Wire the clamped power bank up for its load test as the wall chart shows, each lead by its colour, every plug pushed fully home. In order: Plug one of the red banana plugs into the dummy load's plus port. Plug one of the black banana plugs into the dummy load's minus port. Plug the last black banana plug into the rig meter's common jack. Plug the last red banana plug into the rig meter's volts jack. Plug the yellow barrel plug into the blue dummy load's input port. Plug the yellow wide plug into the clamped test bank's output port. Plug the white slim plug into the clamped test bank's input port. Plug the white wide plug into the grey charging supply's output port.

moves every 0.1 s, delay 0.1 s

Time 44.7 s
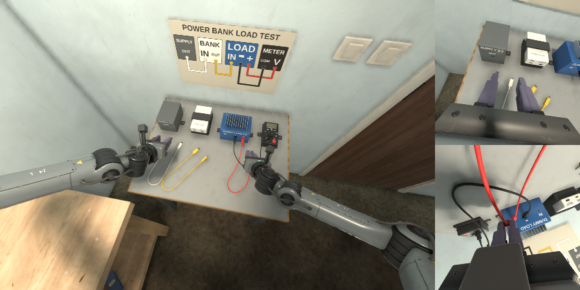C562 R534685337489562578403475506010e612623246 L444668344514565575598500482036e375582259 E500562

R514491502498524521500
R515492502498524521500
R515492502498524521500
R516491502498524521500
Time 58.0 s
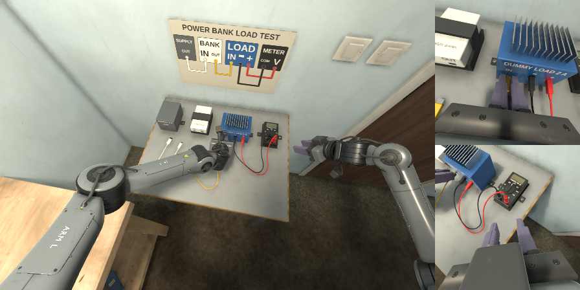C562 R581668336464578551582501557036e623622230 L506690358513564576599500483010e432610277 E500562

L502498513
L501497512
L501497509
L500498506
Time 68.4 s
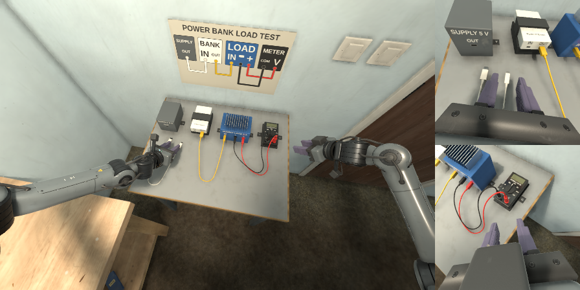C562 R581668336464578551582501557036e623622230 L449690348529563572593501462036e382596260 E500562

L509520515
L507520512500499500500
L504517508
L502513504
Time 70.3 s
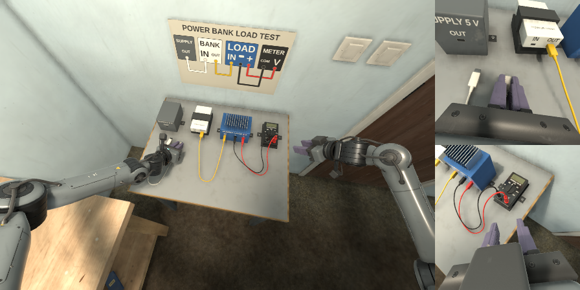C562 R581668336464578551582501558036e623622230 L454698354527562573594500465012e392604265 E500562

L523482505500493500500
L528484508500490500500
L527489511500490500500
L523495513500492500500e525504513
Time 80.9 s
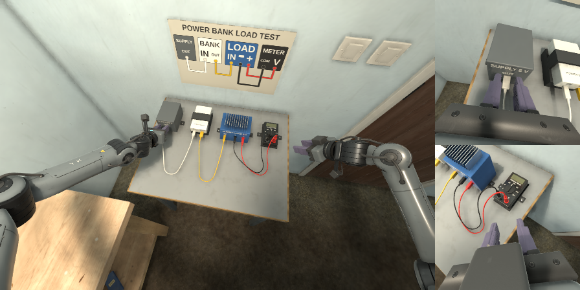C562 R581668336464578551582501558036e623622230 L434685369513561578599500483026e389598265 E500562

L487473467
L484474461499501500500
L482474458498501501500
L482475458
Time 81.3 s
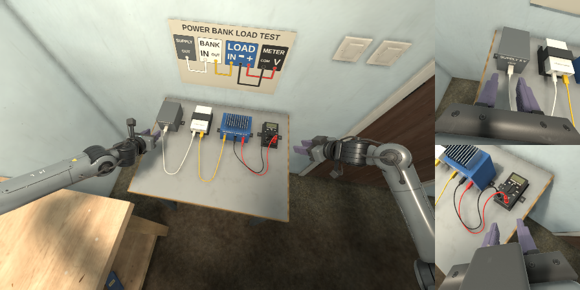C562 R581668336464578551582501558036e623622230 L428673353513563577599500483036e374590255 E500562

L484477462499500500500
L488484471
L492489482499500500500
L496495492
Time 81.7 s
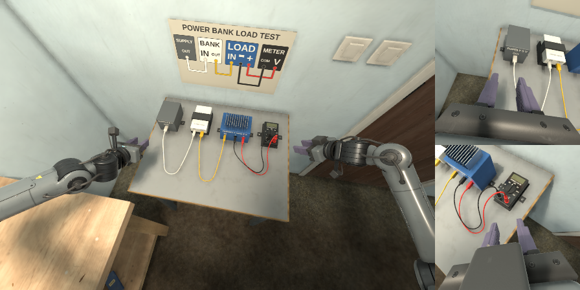C562 R581668336464578551582501558036e623622230 L422664338513564576599501483036e363583240 E500562

L499498498
hold
hold
hold
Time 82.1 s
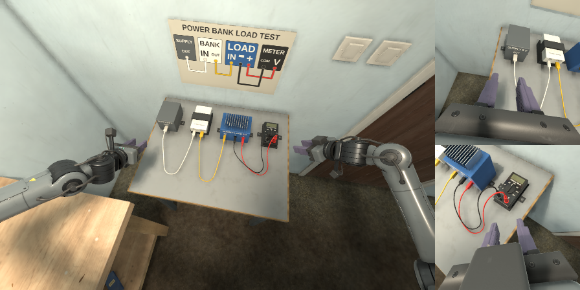C562 R581668336464578551582501557036e623622230 L422663337513564576599500483036e362582238 E500562

hold
hold
hold
hold
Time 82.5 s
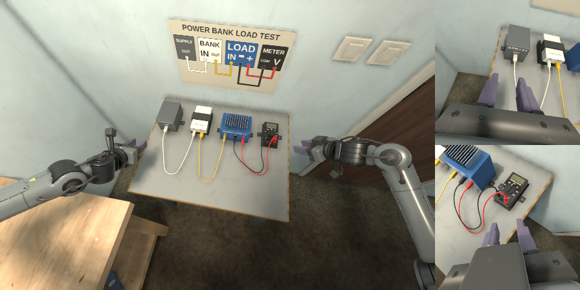C562 R581668336464578551582500557036e623622230 L422663337513564576599500483036e362582238 E500562

done
